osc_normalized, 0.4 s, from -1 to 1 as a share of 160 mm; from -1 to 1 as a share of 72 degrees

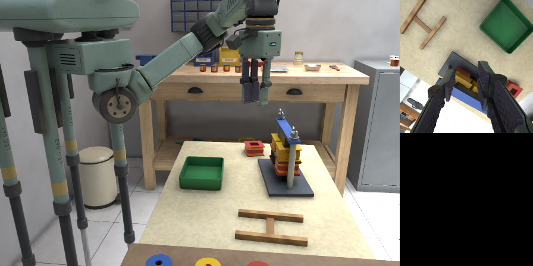R 666 -18 247, 0 0 -100, -85 52 0, 33. Base. Camera 886 -757 429, -42 84 -33, 90 44 -1

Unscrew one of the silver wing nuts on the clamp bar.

[0.160, 0.050, 0.006, 0.005, 0.002, 0.226, 0.46, 0.000, 0.000, 0.000]
